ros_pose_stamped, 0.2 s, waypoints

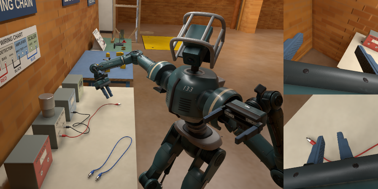R 238 -530 96, -26 54 -80, 90 43 0, 27. L 315 393 404, 97 -6 -25, -8 -100 -5, 110. Base. Camera 817 704 755, -51 -75 -43, -84 55 5
right_pose: {position: {x: 0.2382, y: -0.5304, z: 0.0961}, orientation: {x: -0.508, y: -0.803, z: -0.166, w: 0.265}}
right_gripper: {position: 0.0273}
left_pose: {position: {x: 0.3149, y: 0.3929, z: 0.4044}, orientation: {x: 0.788, y: -0.044, z: 0.614, w: 0.005}}
left_gripper: {position: 0.1100}
base: {forward: 0.0000, left: 0.0000, turn_left: 0.000}

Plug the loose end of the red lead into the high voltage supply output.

right_pose: {position: {x: 0.2253, y: -0.5461, z: 0.0901}, orientation: {x: -0.443, y: -0.840, z: -0.145, w: 0.277}}
left_pose: {position: {x: 0.3148, y: 0.3930, z: 0.4044}, orientation: {x: 0.788, y: -0.044, z: 0.614, w: 0.005}}
base: {forward: -0.0001, left: 0.0000, turn_left: 0.000}
